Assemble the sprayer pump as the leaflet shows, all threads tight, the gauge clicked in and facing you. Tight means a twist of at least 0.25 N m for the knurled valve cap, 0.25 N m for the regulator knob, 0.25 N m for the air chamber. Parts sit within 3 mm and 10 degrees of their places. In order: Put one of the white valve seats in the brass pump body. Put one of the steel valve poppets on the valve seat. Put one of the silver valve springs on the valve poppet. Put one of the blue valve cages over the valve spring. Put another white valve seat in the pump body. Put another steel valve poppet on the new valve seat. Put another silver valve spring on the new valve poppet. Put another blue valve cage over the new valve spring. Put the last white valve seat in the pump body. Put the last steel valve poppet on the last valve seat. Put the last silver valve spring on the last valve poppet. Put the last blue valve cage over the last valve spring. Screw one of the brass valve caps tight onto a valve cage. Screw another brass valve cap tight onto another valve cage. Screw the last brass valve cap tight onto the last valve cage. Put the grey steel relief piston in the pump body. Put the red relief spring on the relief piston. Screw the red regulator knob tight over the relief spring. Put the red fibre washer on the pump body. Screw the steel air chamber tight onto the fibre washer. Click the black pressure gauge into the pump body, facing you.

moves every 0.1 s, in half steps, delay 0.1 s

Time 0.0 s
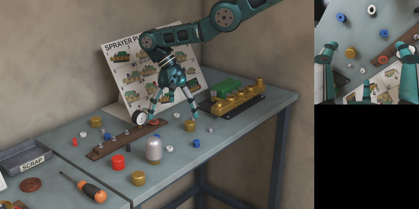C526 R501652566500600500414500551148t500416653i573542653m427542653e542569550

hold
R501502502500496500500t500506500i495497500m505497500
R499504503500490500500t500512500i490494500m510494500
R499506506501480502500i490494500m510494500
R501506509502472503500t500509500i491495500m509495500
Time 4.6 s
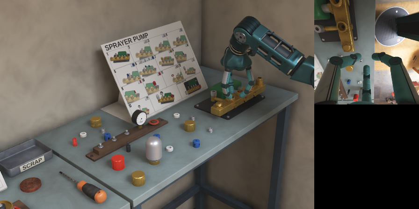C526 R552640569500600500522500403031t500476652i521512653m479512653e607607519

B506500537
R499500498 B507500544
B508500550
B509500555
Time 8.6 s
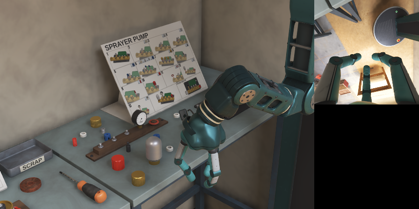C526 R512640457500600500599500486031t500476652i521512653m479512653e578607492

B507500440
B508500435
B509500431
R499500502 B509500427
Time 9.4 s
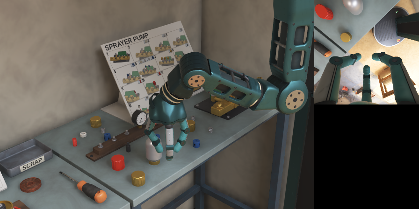C526 R494640490500600500585500448031t500476652i521512653m479512653e568607495

B510500413
B511500412
B511500411
B511500410
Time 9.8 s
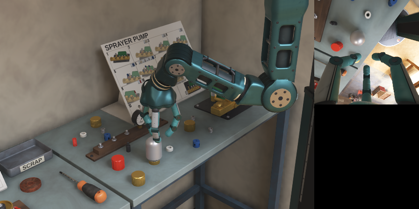C526 R490640512500600500570500428031t500476652i521512653m479512653e563607499

B511500411
B511500412
B511500413
B511500416
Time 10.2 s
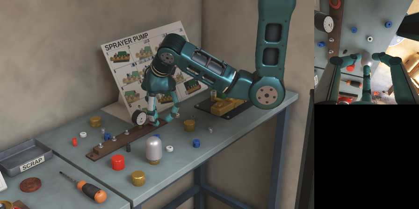C526 R492640536500600500549500413031t500476652i521512653m479512653e559607504

B510500418
B510500420
B510500424
B509500428
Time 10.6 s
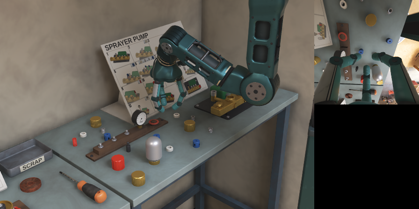C526 R498640556500600500527500404031t500476652i521512653m479512653e556607509

B509500432
B508500436
B508500441
B507500447
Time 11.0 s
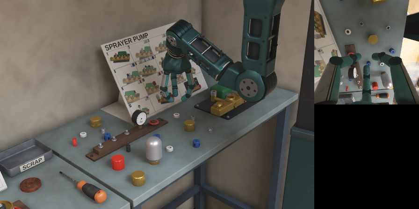C526 R508640571500600500508500400031t500476652i521512653m479512653e556607514

B506500453
R499500499 B505500459
B505500465
B504500472
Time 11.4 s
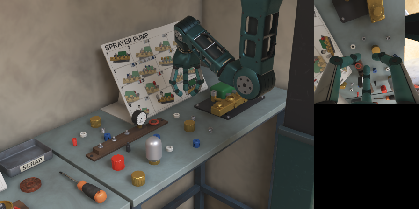C526 R515640580500600500494500400031t500476652i521512653m479512653e555607517

B503500478
B503501485
B502501492
R498500499
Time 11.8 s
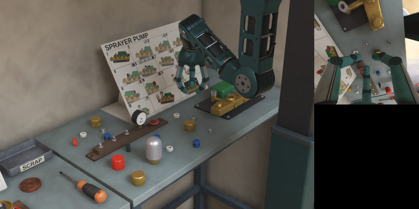C526 R519640584500600500488500401031t500476652i521512653m479512653e555607518

hold
hold
hold
hold
